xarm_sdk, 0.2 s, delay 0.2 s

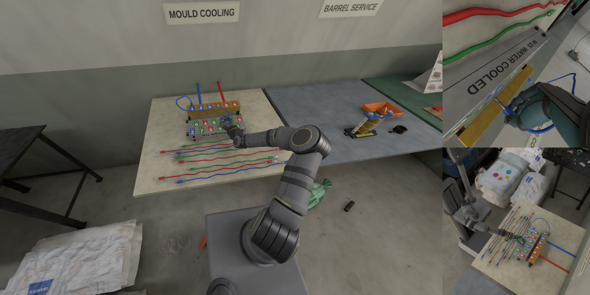R 659 8 111, 91 -40 -11, 39 92 -5, 8, tips 13 28 105, 20 49 106, 3 47 104. Base. Head -9 52. Camera 13 146 675, 62 -9 -78, -15 -99 0
arm.set_servo_cartesian([658.7, 8.3, 110.5, -155.4, 83.2, -178.7])
arm.set_gripper_position(83)
arm.move_thumb(13.2, 27.6, 104.9)
arm.move_index(19.5, 48.6, 105.8)
arm.move_middle(3.0, 47.5, 104.1)
base.move(0.0, 0.0, 0.0)
head.move(-8.5, 51.5)

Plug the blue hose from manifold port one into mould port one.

arm.set_servo_cartesian([658.0, 9.0, 101.5, -157.2, 83.3, -180.5])
arm.set_gripper_position(0)
arm.move_thumb(17.3, 53.8, 93.8)
arm.move_index(17.2, 34.5, 99.8)
arm.move_middle(4.0, 36.1, 98.0)
base.move(0.2, -0.1, 0.0)
